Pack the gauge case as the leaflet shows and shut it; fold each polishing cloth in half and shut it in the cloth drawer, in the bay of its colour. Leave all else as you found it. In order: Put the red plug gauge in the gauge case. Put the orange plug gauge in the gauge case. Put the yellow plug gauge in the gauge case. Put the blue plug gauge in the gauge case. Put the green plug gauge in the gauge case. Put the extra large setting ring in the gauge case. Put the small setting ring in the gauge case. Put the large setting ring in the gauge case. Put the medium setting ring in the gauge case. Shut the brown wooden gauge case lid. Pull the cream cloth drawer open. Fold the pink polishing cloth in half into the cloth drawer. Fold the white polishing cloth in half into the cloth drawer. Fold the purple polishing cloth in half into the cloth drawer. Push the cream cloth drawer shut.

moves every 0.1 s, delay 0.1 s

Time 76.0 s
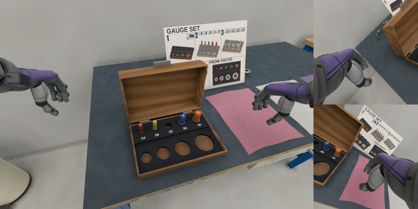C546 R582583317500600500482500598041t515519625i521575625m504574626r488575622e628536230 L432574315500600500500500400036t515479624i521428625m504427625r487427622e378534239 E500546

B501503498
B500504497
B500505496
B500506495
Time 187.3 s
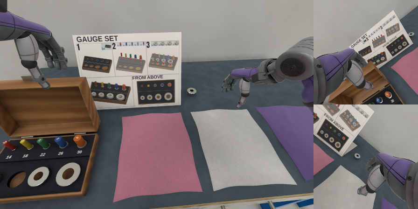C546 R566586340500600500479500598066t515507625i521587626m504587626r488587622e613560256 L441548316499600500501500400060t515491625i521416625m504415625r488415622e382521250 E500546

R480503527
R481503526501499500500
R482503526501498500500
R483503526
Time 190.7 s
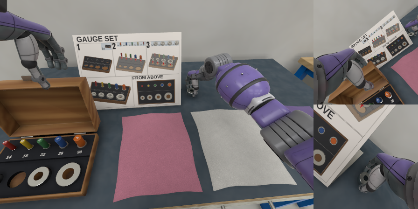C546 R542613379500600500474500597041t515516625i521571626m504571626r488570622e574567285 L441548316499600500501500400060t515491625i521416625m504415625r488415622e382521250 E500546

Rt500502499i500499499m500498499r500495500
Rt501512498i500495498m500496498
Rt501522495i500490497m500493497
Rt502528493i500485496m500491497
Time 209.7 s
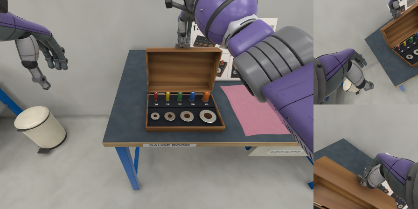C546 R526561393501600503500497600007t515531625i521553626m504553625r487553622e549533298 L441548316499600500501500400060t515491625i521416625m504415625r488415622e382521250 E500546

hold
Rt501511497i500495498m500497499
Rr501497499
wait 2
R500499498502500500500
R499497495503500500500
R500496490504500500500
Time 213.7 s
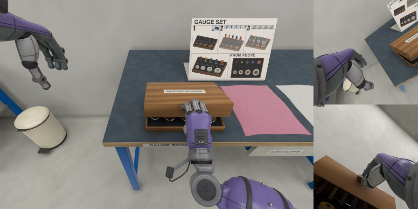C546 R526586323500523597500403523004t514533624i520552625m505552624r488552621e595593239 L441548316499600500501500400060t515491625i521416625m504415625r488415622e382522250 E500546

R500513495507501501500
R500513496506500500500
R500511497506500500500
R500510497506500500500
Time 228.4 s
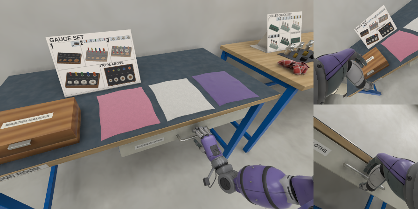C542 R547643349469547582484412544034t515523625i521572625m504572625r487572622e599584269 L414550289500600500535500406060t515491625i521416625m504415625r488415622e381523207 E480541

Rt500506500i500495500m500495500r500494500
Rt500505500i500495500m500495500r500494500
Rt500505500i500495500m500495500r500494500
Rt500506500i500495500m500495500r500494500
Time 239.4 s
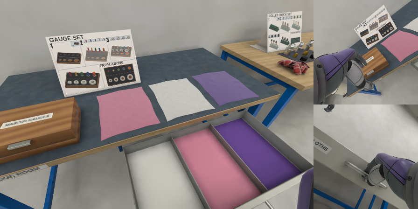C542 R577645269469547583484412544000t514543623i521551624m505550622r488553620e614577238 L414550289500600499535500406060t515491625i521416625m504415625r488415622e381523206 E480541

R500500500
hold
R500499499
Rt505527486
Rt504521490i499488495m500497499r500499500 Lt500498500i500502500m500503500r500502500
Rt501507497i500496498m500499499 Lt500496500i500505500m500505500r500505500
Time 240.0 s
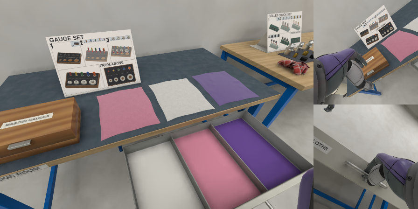C542 R577645269469547583484412544000t514544622i521551624m505550622r488553620e614577238 L414550289500600500535500406060t515491625i521416625m504415625r488415622e381523206 E480541

Rt500499500i500501500m500501500r500501500 Lm500505500
Rt500499500r500502500 Lt500497500i500505500m500505500r500505500
Rt500499500i500502500m500502500r500503500 Lt500496500
Rt500499500i500502500m500503500r500503500
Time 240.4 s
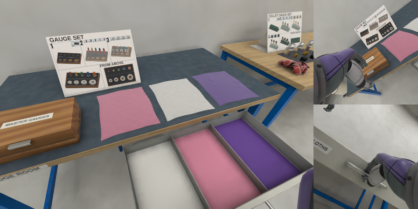C542 R577645269469547583484412544000t514541623i521553624m505551622r488555621e614577238 L414550289500600500535500406050t515487625i521422626m504421625r488421622e381523206 E480541

Rt500494500i500507500m500507501r500506500 Li500502500
Rt501485501i500513501m500514502r500510500 Lt501492499i500505499m500503499
Rt501481501i500517501m500515502r500512501 Lt500498500i500501500m500501500
Rt501482501i500517501m500516502r500515501 Li500499500
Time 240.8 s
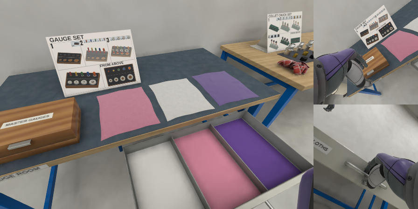C542 R577645269469547583484412544016t514531624i521563625m504562624r488563621e614577238 L414550289500600500535500406041t515481624i521426625m504424625r488422622e381523207 E480541

Rm500512501r500512501 Lt500503500
hold
hold
hold
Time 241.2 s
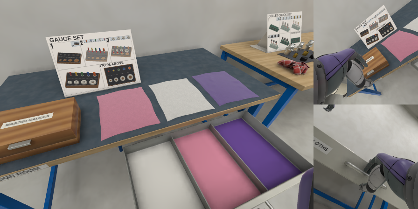C542 R577645269469547583484412544045t515517624i521576626m504576625r488577622e614577238 L414550289500600500535500406044t515483624i521424625m504424625r488422622e381523207 E480541

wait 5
R501496496 L500501502
R502492491 L501503505
R504487485e506490493 L503505509
R505482482e509485488 L505507512
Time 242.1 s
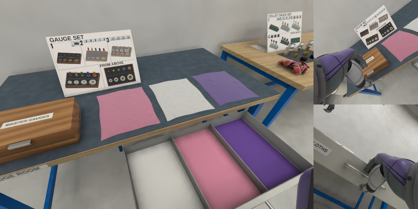C542 R578643267469547583483412544045t515517624i521577626m504577625r488577622e615576238 L414551290500600500535500406045t515483624i521424625m504424625r488422622e381523207 E480541

R502471485e513477494 L506510516
R497461492e515471506 L506511518
R493457497 L506510519
R491457499500500500500 L506511519
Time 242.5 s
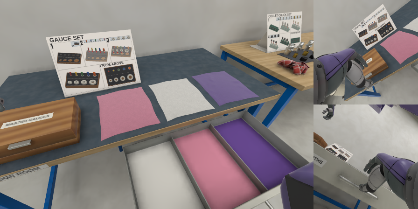C542 R578631261469547582483412544045t515517624i521577626m504577625r488577622e620566237 L416554297500600499535500406045t515483624i521424625m504424625r488422622e382524214 E480541

R490461503 L506511518
R487467508 L506512518
R481478517 L506511518
R476485527500500500500 L507511519
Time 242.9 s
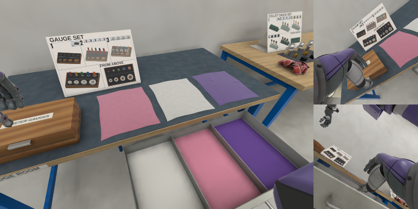C542 R574614262470548582483412545045t515517624i521577626m504577625r488577622e624555244 L419559304500600499535499406045t515483624i521424625m504424625r488422622e383525222 E480541

R474491531 L506510519
R472493533499500500500 L507511519
R471494534 L507511518
R471494534499499500500 L507511518
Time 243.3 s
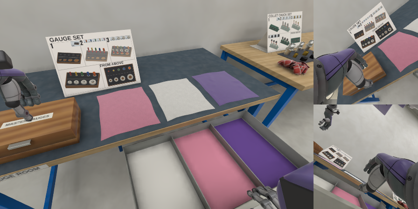C542 R563610275470549582483413546045t515517624i521577626m504577625r488577622e624553250 L422564313500600499535499406045t515483624i521424625m504424625r488422622e386526230 E480541

R471494533 L506510518e506500514
R471494533 L507511518
R471495533499500499500 L506510518
R471495534 L506511517
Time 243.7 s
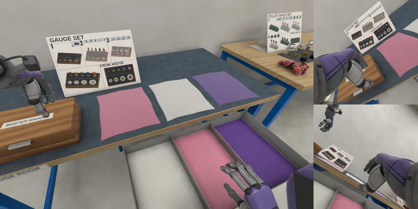C542 R550607289470549581483413546045t515517624i521577626m504577625r488577622e622556253 L425569321500600499535500406045t515483624i521424625m504424625r488422622e389527237 E480541

R470494534499500500500 L506510518
R470495535498500500500 L506510518
R472495535e490520508 L506511518
R472494535 L506511518
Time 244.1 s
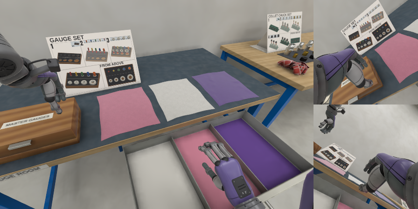C542 R537605304471551581482414548045t515517624i521577626m504577625r488577622e620563254 L427573328500600499535499406045t515483624i521424625m504424625r488422622e392529244 E480541

R471494535499499500500 L507511519
R470495534 L507511519
R471496533498500499500 L506512518
R473496533496500499500 L505512519
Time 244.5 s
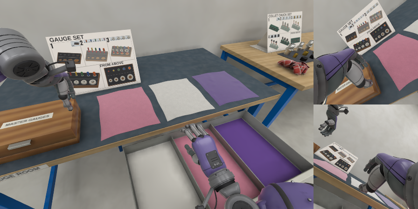C542 R524602318470552580481415549045t515517624i521577626m504577625r488577622e613573257 L430578336500600499535499406045t515483624i521424625m504424625r488422622e397532250 E480541

R478497533491500497500e483513519 L505511518e512503513
R482498533487500495500e485505525 L506511517e512502513
R483498532486500495500e484502528 L507510518
R483498532485500495500 L506511519501499500500
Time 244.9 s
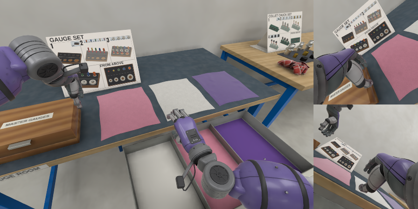C542 R514601332473562573478422558045t515517624i521577626m504577625r488577622e606580264 L432583344500600499535499406045t515483624i521424625m504424625r488422622e402533256 E480541

R483499531485500495500 L506510519
R482499531485499495500 L507511518
R483499531485499495500 L507510519
R484499531486500494500 L506510519
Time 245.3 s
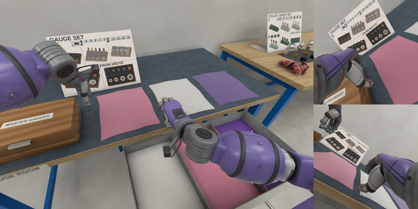C542 R507601346478579558472438574045t515517624i521577626m504577625r488577622e597580277 L435588353500600500536500407045t515483624i521424625m504424625r488422622e409536263 E480541

R483498532486500494500e473490533 L507511518
R482497534485500495500 L507513517
R483498534485500495500 L506514514
R484499533485500495500 L504515511
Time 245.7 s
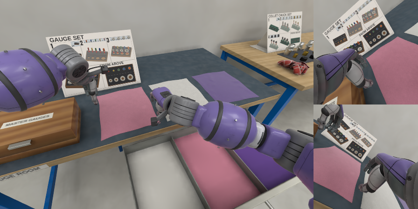C542 R499601359486591539468458585045t515517624i521577626m504577625r488577622e584577291 L438593361500600500536500407045t515483624i521424625m504424625r488422622e417539268 E480541

R484498532486500495500 L503516509
R483498533486500495500 L502518507
R483500533486500495500 L501521504
R484502532486500495500 L500522502
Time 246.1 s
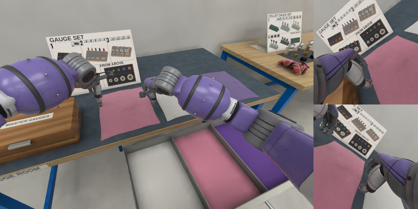C542 R493601372493598518465481592045t515517624i521577626m504577625r488577622e568571302 L439600365500600500536500407045t515483624i521424625m504424625r488422622e422543271 E480541

R487509526489500496500 L501522500
R491517519492500497500 L501522500e505508501
R496526510496500498500 L500520500
R499529504 L500516500
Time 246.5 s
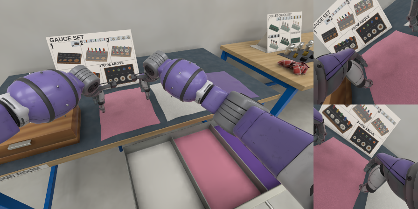C542 R487605383500600500464500593045t515517624i521577626m504577625r488577622e550564308 L440609365500600500536500407045t515483624i521424625m504424625r488422622e425548272 E480541

R500524500 L500512500
R500514500 L500507500
R500508500 L500503500
hold
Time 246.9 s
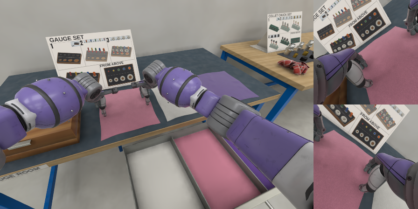C542 R486614384500600500464501593045t515517624i521577626m504577625r488577622e547567307 L440615365500600500536500407045t515483624i521424625m504424625r488422622e426550272 E480541

hold
hold
L500501500
R500502500 L500502500
R500503500 L500503500
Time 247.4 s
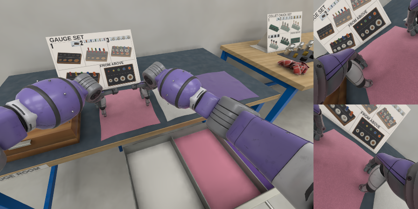C542 R486615384500600500464500593045t515517624i521577626m504577625r488577622e547567307 L440615365500600500536500407045t515483624i521424625m504424625r488422622e426551272 E480541

R500504499 L500504500
R500503500 L500504499
R500503500 L500503499
R500503500 L500503500
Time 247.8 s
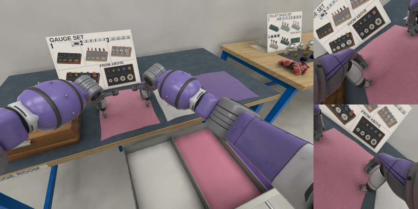C542 R486617384500600500464500593045t515517624i521577626m504577625r488577622e547568307 L440617365500600500536500407045t515483624i521424625m504424625r488422622e427551272 E480541

R500504500 L500504500
R500504500 L500504500m500499500
R500505500 L500505500i501499500
Rm499501501
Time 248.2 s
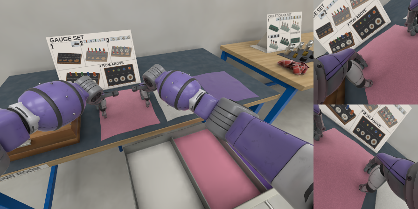C542 R486617384500600500464500593045t515516624i521576625m504577625r488577622e547568307 L439617365499600500536501407045t515484624i521424625m504424625r488422622e427552272 E480541

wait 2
R501505500i500501500 Lt500499500
hold
Rt501501501
Lm500499501
Rt501505500i500495500m500495500r500495500 Lt500495500i500504500m500504500r500505500
Rt501506500
Ri500495500r500495500 L500504500i500505500m500505500r500506500
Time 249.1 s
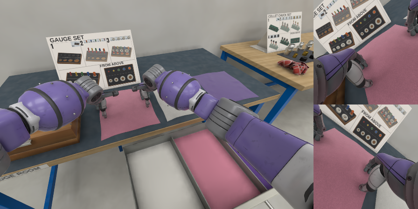C542 R486617384500600500464500593043t514517625i521574625m504576625r488575622e547568307 L439617365500600500536501407044t515483624i521424625m504424625r488424622e427552272 E480541

R501505500t501501500i500495500m500499500r500495500 Lt500499500i500505500m500505500r500506500
Ri500495500r500495500 Li500505500m500505500r500506500
Ri500494500r500495500 Li500505500m500505500r500506500
Ri500494500r500495500 Lt500499500i500506500m500505500r500506500
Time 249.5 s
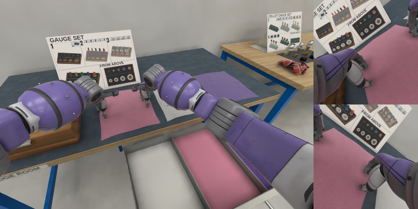C542 R486617384500600500464500593040t515517625i521569626m504574625r488568622e547568307 L439617365500600501536501407040t515484624i521427626m504430625r488432622e427552272 E480541

R501504500i500493500r500495500 Li500506500m500505500r500506500
Rt500503499i500497499m501500500r500499500 Li500502499m500505500r500506500
Rt501508499i500495499m500498500r500499500 L500505499m500505500r500506500
R501505499t501512498i500492497m500496499 Lm500505500r500506499
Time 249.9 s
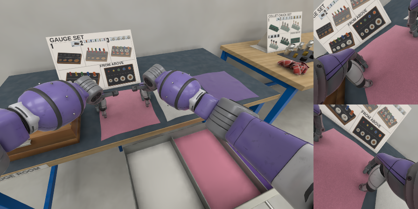C542 R486617384500600500464500593038t515518624i521568626m504574625r488564622e547568307 L439617366500600501536501407037t515484625i521428626m504436625r488439622e427552272 E480541

Rt501512498i500491498m500496499 Lm500505500r500506499
R501505499t500509498i500491498m500496499r500499500 Lt500497500i500499500m500501500r500503500
Lt500492499i500502500m500502499r500494500
R501505500t500504500i500498500m500496500r500498500 Lt501487498i500505499m500503498
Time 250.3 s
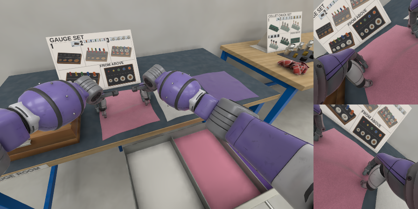C542 R486617384500600501464499593021t516530622i521559624m504572625r488563622e547568307 L439617366499600501536501407035t515484625i521429625m504437626r488445622e427552272 E480541

Rt500503500i500498500m500495500 Lt501486498i500506499m500504499r500495500
Rr500498500 Lt501487498m500504499r500499500
Rt500503500i500498500m500494500r500498500 Lt501488499i500503500m500503500r500501500
Rt500503500i500498500r500498500 Lt501490499i500503500m500503500r500502500
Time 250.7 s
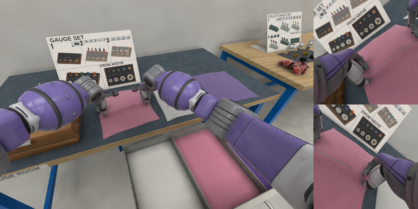C542 R486617384500600501464499593017t516533623i521557624m504572625r488561622e547568307 L440617365500600500536500407023t515476624i521435624m504441624r488439622e427552272 E480541

Rt500503499m501493499r500498500 Lm500503500r500503500
Rt500503499i500497499r500497500 Lt501490498i500503500m500503500r500503500
Rt500503499m500493499 Lt501489498i500503500m500503500r500503500
R501506499 Lm500503500r500503500
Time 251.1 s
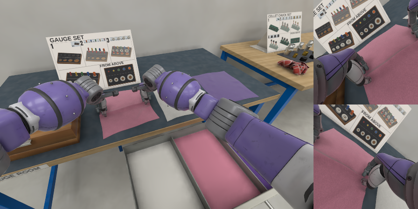C542 R486617384500600501464499593011t516536622i521554624m504569625r488558622e547568307 L440617365500600500536500407016t515472624i521438624m504444625r488442622e427552272 E480541

Lt501493499i500503500m500503500r500503500
Lt500496499i500503499m500503499r500503500
Ri500498500r500499500 Lt500497499i500503499m500503499r500503500
Lt500497499m500503499
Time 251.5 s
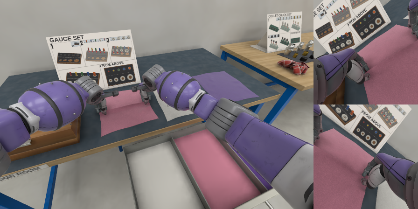C542 R486617384500600501464499593010t516536622i521554623m503568625r488557622e547568307 L439617365500600501536501407004t516463622i521441624m504447624r488446622e427552272 E480541

Lt500498500m500502500
Rt500503500m501494500
Rt500507498i499496499m501493499 Lt501493498i499506499m500503499r500501500
R502505498t501517494i499490496m501490498 Lt502484494i499512497m501507498
R502505498t502522490i499486494m500488496r500499500 Lt502479491i499513496m501509497r500502500
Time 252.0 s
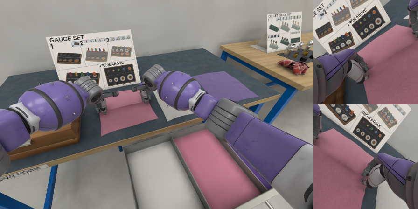C542 R486617384500600501464499593008t516537622i521553624m504566625r488557622e547568307 L439618365500600501536501407000t516461622i521444624m504448624r488448622e427552272 E480541

Rt502520491i499486494m500490497r500498500 Lt502478490i499512495
R502504500t502520491i499485494r500498500 Lt503477490i499513495m500510496r500503500
Rt502520491m501493498r500498500 L500504500
Rt503521491i500484494r500498500 Lt503476490i500514495
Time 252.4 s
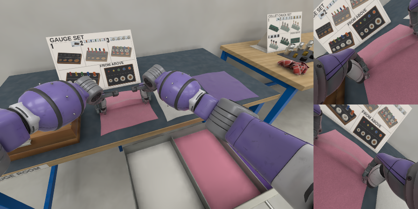C542 R486617384500600500464500593002t516540621i520553624m504560624r488554622e547568307 L440617365500600501536501407000t515461622i519445624m504450625r488450622e427552272 E480541

Rt502522490i499483493m500493498r500498500 Lt503475489i500515494m501510496r500502500
R502504500t502523490r500498500 Lm501511496
Rm500493498r500498500 L499504500t503474488
Rt502523490i494484493m500493498r500498500 Li501516493m502511495
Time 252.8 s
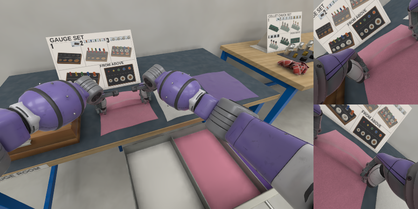C542 R486617384500600500464500593000t517541622i526551625m504558624r488552622e547568307 L440617366500600501536501407000t515461623i518446624m502451625r488453622e427552272 E480541

Rm501493498r500498500 L499504499t504473488
Ri495483492m501492497
Rt506523490i500480492m501492497r500498500 Lm503511495
hold
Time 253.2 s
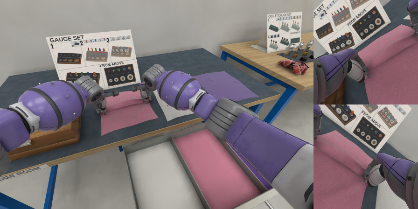C542 R486617384500600500464500593000t513542622i520552625m504557624r488550622e547568307 L440617366500600501536501407000t515461623i517446624m502451625r488453622e427552272 E480541

Rt506524489
Rt506525488i499480491m500491496r500498500 Lm500512494
Rt506526488
hold
hold
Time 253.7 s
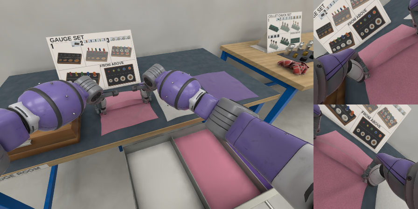C542 R486617384500600500464500593000t513541623i520550625m504555624r488547622e547568307 L439617366499600501536501407000t517461623i517446624m505451626r488453622e427552272 E480541

Rm501492497
Rt506527487
R502505501i498480490 L500503500
R502503501 L500501500
R502498500 L500496500
R502492500 L500490500
R500486500 L501484500t502473487
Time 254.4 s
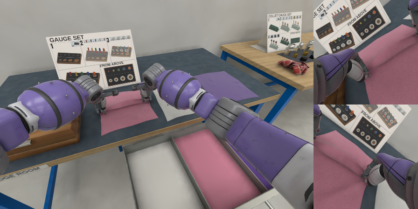C542 R486616384500600500464500593000t513541623i522550626m504555625r488547622e547568307 L440616365500600500536500407000t517461623i517446624m504451626r488453622e427551272 E480541

R499481500m501492496 L501481499
R500480499 L500480499
R500480499 L500481498
R501480498 L500481498
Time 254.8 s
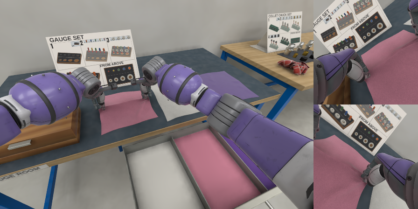C542 R486609384500600500464500593000t513542623i522550625m504555625r488547622e548566308 L440609365500600500536500407000t517461623i517446624m504451626r488453622e424548271 E480541

R502481497 L500482498
R502482496 L501482497
R502483495 L502481496
R502483494 L502482494e492487497
